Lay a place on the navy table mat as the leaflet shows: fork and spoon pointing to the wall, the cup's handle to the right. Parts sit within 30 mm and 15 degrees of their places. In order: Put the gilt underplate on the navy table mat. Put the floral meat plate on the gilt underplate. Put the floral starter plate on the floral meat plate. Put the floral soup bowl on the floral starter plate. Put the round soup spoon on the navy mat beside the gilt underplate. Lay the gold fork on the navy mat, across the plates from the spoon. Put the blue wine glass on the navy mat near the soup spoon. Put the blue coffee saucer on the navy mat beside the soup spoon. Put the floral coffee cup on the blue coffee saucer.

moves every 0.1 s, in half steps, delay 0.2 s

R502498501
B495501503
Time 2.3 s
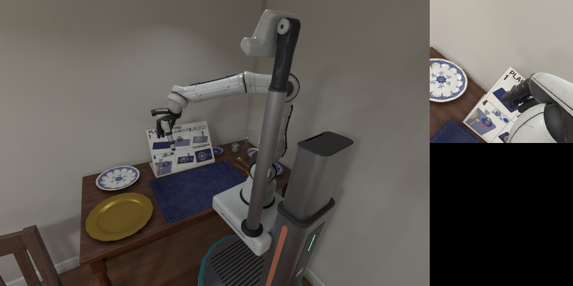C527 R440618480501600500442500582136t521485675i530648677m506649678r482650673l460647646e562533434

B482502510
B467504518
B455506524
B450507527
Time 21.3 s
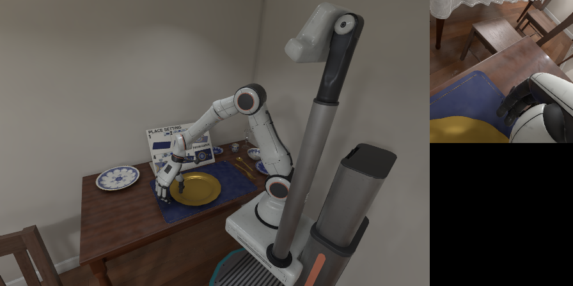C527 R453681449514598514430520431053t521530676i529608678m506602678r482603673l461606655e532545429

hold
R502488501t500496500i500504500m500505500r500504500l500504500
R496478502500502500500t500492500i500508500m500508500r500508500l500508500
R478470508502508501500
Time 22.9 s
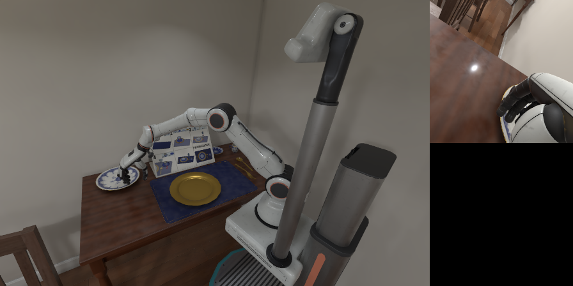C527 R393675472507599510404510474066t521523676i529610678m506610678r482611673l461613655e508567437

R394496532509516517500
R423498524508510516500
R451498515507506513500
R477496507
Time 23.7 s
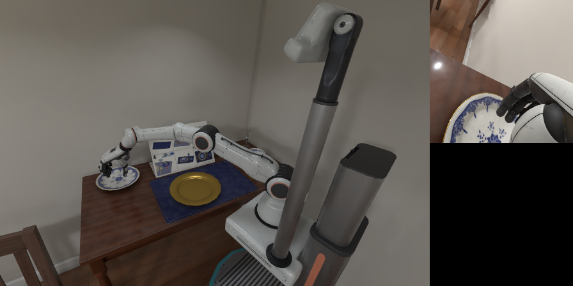C527 R364675481497598517400498491066t521523676i529610678m506610678r482611673l461613655e493592440

R498518496
R496532495
R498540493
R505536484
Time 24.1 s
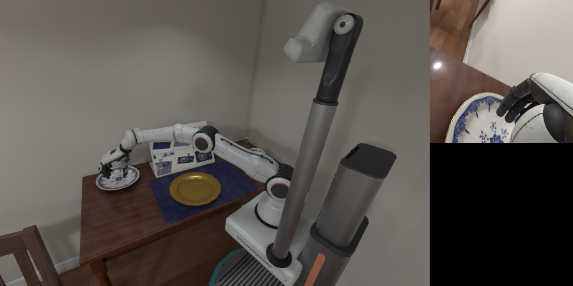C527 R364678481496598517400498491066t521523676i529610678m506610678r482611673l461613655e493593440

R512524471
R520508452
R527500432
R534498415
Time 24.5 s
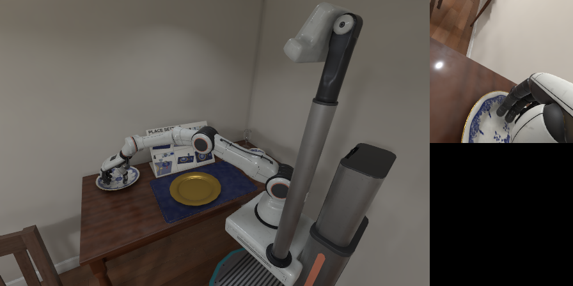C527 R365686476496598517400498491066t521523676i529610678m506610678r482611673l461613655e492593438

R537500404t502499501
R540500400i501500500
R541502398t503498501
R541502395
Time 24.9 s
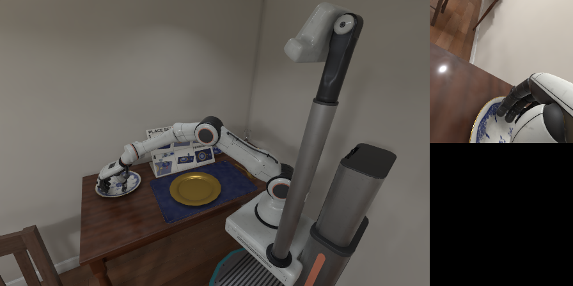C527 R371685457495598518400497491065t520524676i529610678m506610678r482611673l461613655e496579430

R540504397t504498500
R540504397i501500501
R540504397t504498500
R540504397
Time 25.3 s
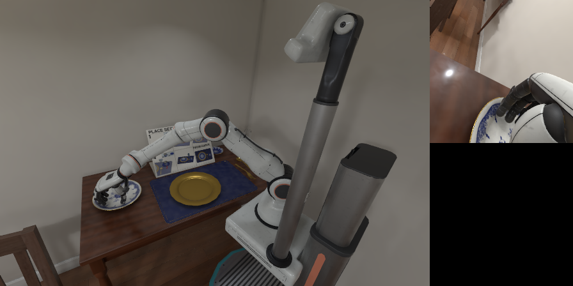C527 R378685435495598518401497491065t520524677i530610678m506610678r482611673l461613655e501568420

R540506397i500501500
R540504397t504498501
R541504395
R541504398t506498501
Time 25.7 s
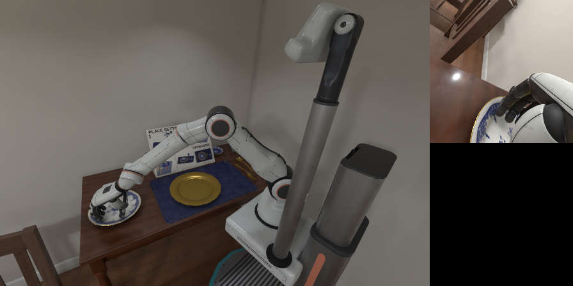C527 R386685413496598518401497490065t519523676i530610678m506610678r482611673l461613655e505562410

R540504400
R537506407t507498500
R531506421
R523504442t506498500
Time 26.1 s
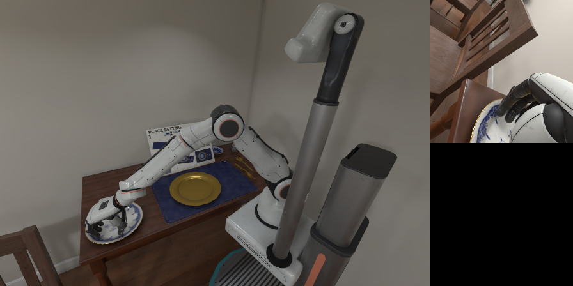C527 R394685391496598518401497490066t520523677i530610678m506610678r482611673l461613655e509558400

R517502462
R510494480497500498500
R506484492497498498500t502499500i500499499
R504478498499490494500
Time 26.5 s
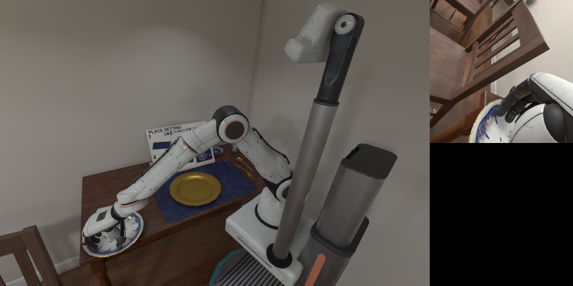C527 R398684379496598518400497490067t524522677i530611678m506610678r482611673l461613655e512557394

R504478501502484491500t497501500i500499500
R504482501500482490500t496501500i500501501
R504484498499482489500
R506486495501478486500t498501500
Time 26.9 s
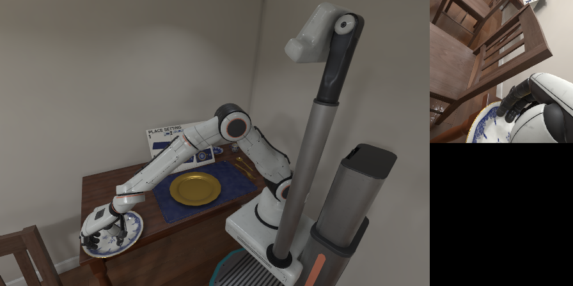C527 R399681378499598518402502482067t524522677i530610678m506610678r482611673l461613655e513555395

R508490493504474485500
R508492493503474487500
R508492493501474486500
R510490490504470482500
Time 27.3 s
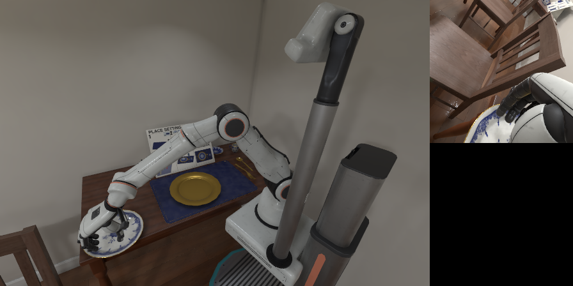C527 R400679377506598520407513465066t521523677i530610678m506610678r482611673l461613655e512556397

R515488487510456477500
R519486482515446471500
R522486479521440470500
R524490476525438471500
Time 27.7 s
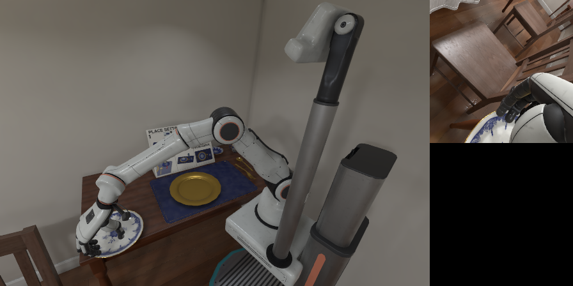C527 R403676375514595528425528441066t521523677i530610678m506610678r482611673l461613655e509559397

R527498472531438473500
R526506470536440477500
R526514467542438482500
R529520467545440487500
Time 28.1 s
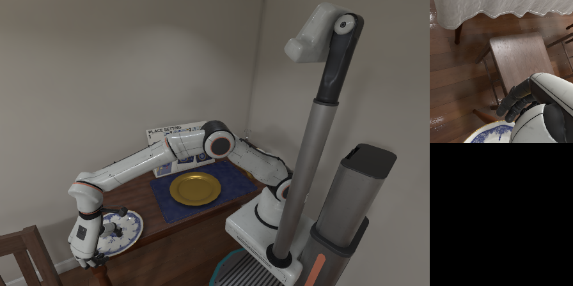C527 R408675370513584553467554423066t521523677i530610678m506610678r482611673l461613655e502568390

R529524469548442494500
R528528474547442498500
R525540481545442504500
R519548492538448509500
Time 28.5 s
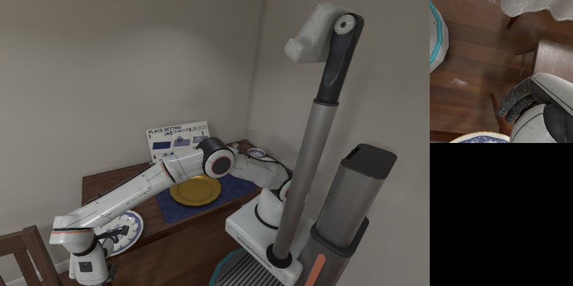C527 R412679364488562578506579439066t521523677i530610678m506610678r482611673l461613655e501577377

R511542499528462509500
R506530502517474508500
R503514502508488503500
R502502501502496501500
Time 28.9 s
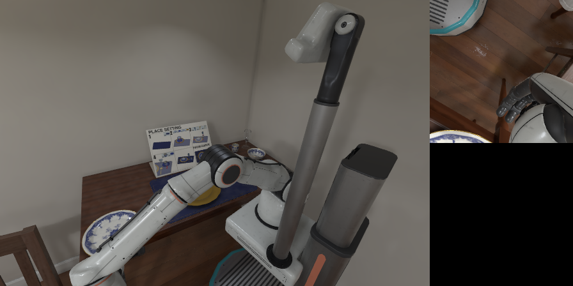C527 R414687363458539582518592465066t521523677i530610678m506610678r482611673l461613655e505577367

R502498501
hold
R502498504t500503500i500496500m500497500r500497500l500497500
R502500514t500509500i500490500m500491500r500491500l500491500
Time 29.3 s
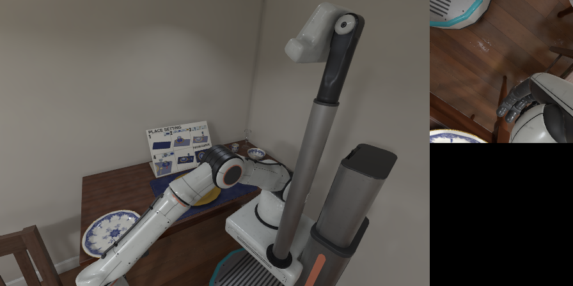C527 R413688363454537581518593468066t521523677i530610678m506610678r482611673l461613655e506577366

R502502524502500501500t500512500i500487500m500488500r500488500l500488500
R495502532t500511500i500487500m500488500r500488500l500488500
R491502534502500501500t500510500i500493500m500490500r500489500l500490500
R489502534t500503500i500494500m500495500r500495500l500495500
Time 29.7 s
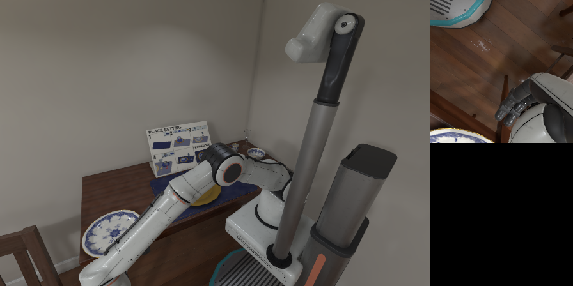C527 R414688366454537581518593468045t521533677i530599678m506599678r482600673l461603655e506576367

R486502527t500504500m500497500r500497500l500497500
R487500523t500502499i500497499m500499500
R492500517t500508498i500495498m500497499
R498500509t500502500i500499500m500499500
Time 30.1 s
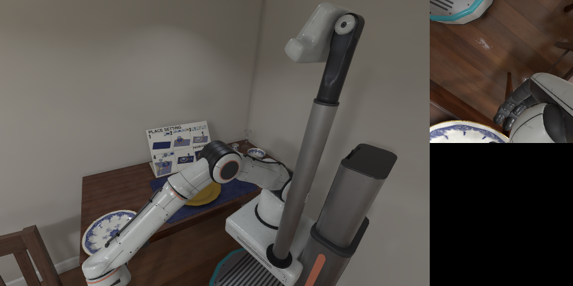C527 R411689373454536581518593469031t521540677i530591678m506592678r482593673l461595655e504576370

Rt500504499i500498500
Rt501507499i500497500m500499500
Rt500498500i500502500m500501500
Rt499498501i500499500m500497500r500496500l500497500
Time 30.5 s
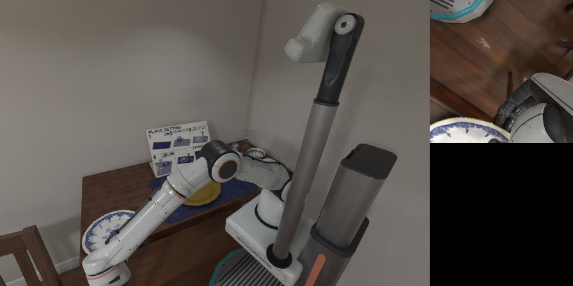C527 R410689374454536581518593469023t522545676i530588678m506591678r482592673l461595655e504576371

Rt499499502i500497501m500496501r500495500l500495500
Rt500502501i500496500m500496500r500495500l500495500
Rt500504500i500495500m500495500r500495500l500495500
Rt500506500i500495500m500495500r500495500l500495500
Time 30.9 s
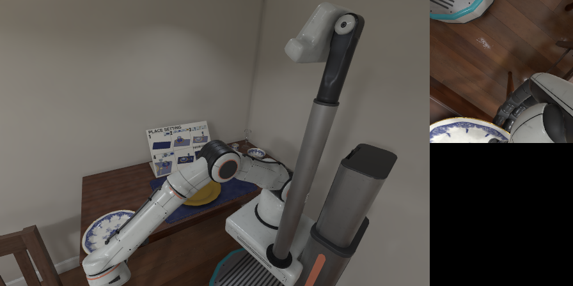C527 R410689374454536581518593469020t521545677i530586678m506587678r482588673l461591655e504576371

Ri500495500m500495500r500495500l500495500
Rt500505500i500495500m500495500r500495500l500495500
Rt500505500i500495500m500495500r500495500l500495500
Rt500505500i500495500m500495500r500494500l500495500
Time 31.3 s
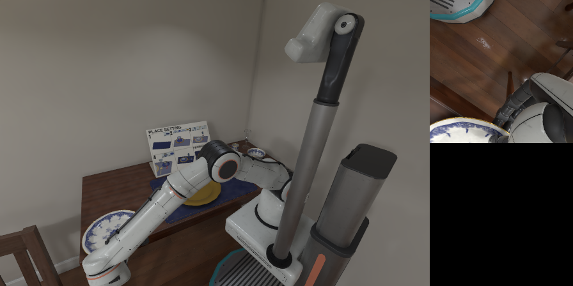C527 R410689374454536581518593469008t521551677i530580678m506581678r482582673l461585655e504576371

Rt500500499i500496500m500495500r500495500l500495500
Rt500508497i500496498m500499499r500494500l500494500
Rt502519493i499491496m500497498
Rt503530488i499486493m500495496
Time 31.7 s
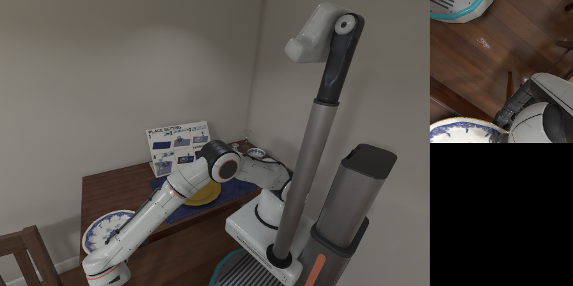C527 R410689374454536581518593469001t521553677i530575679m506575678r482575673l461578655e504576371

Rt503530488m501494497r501496498
Ri499485494m501494497r501494497
R503498500502502501500
R503492500505502504500
R502482501511500506500
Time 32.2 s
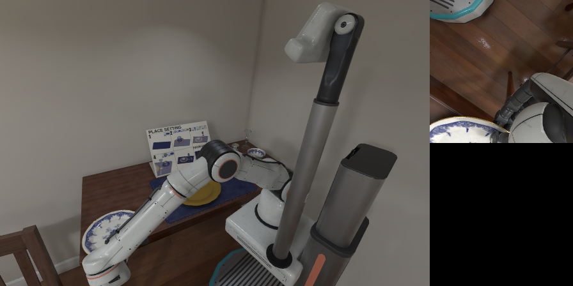C527 R410689375454536581518593469000t522556676i530575677m506575677r482573673l461574655e504576371

R502466501517500511500
R504454505523502516500
R509440515526506515500
R518434529525514514500
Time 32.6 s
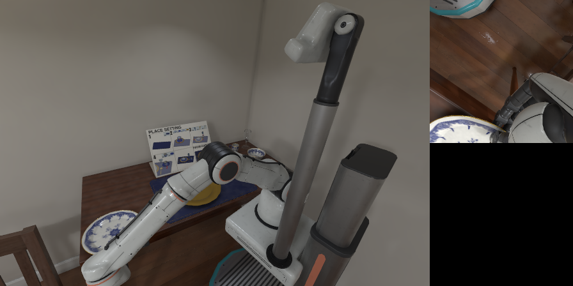C527 R410685375453528584514596476000t522556676i530575678m506575677r482571673l461574655e505576369

R530440556515528509500i498482492r501498499
R543454579509540505500
R547468595506546502500
R549478599506550502500
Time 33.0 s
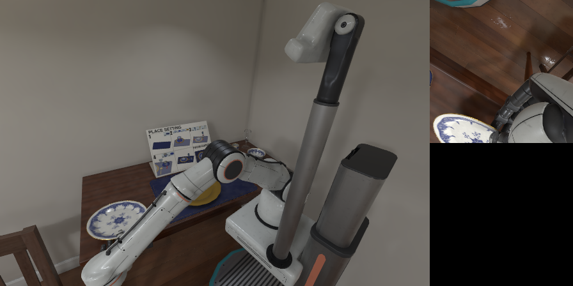C527 R414672382461512591505599489000t522556676i530577678m506576677r482570672l461574655e507574369

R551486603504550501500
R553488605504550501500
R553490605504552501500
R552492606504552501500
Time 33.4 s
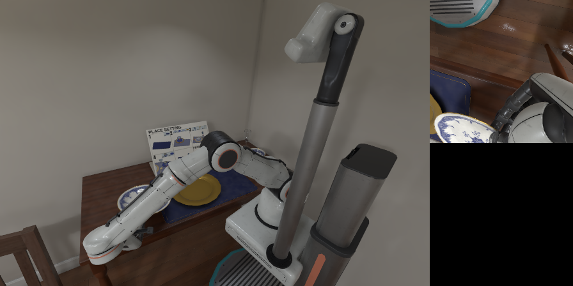C527 R427668403496511599501599489000t522555676i529577678m506576677r483571672l461574655e504571378

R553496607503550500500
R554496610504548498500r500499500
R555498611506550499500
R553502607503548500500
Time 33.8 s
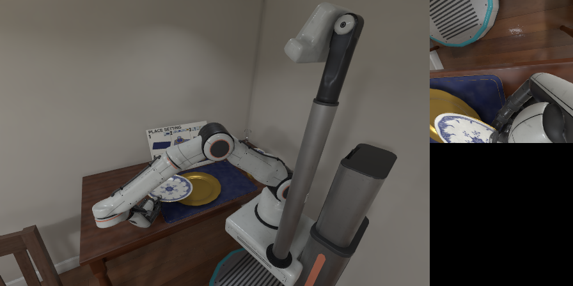C527 R441666426533511594497599490000t522555676i529577678m506576677r483571672l461574655e501570391

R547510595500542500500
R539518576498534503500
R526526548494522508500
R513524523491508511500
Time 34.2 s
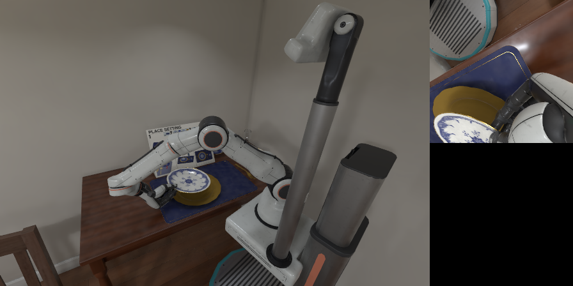C527 R454668447563512576493599490000t522556676i529577678m506577677r483571672l461574655e498570406

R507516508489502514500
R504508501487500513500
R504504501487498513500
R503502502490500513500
